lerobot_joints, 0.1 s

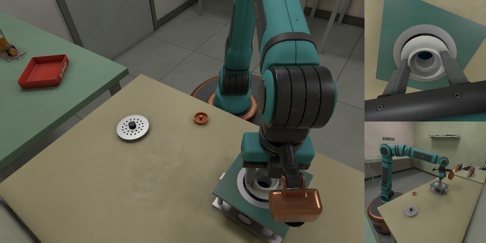R joints -54 9 91 0 80 0, 467 556 90, 0 -1 -100, -81 59 0, 52. Camera 716 705 559, -30 -60 -74, -85 52 -7
{"j1.pos": -54.0, "j2.pos": 9.1, "j3.pos": 91.1, "j4.pos": -0.3, "j5.pos": 79.8, "j6.pos": 0.3, "grip.pos": 47}

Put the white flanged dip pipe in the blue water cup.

{"j1.pos": -54.0, "j2.pos": 9.2, "j3.pos": 92.4, "j4.pos": -0.3, "j5.pos": 78.3, "j6.pos": 0.3, "grip.pos": 38}
